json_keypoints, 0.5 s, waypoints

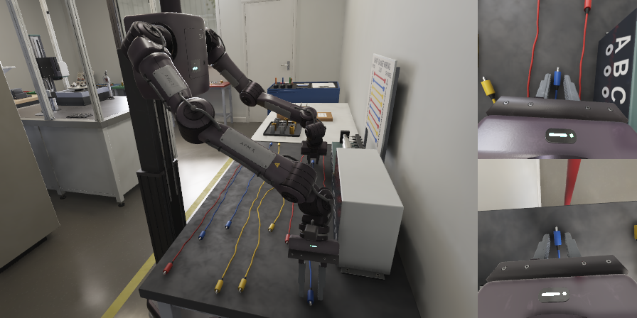R 577 -482 17, 1 -51 -86, -100 -3 0, 30. L 550 279 18, -2 50 -87, 100 3 0, 26. Base. Camera 574 -964 551, -28 88 -39, 96 28 -5
{"right": {"points": [574.9, -420.9, 120.1, 601.7, -480.8, 16.6, 551.6, -482.4, 16.6]}, "left": {"points": [552.0, 219.0, 121.6, 572.8, 279.4, 17.5, 527.3, 278.1, 17.6]}, "base": [0.0, 0.0, 0.000]}

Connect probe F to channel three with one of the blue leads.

{"right": {"points": [575.4, -421.5, 119.7, 587.2, -481.9, 16.2, 567.1, -482.5, 16.2]}, "left": {"points": [552.1, 219.0, 120.7, 560.2, 279.0, 16.6, 540.2, 278.4, 16.7]}, "base": [0.1, 0.0, 0.000]}
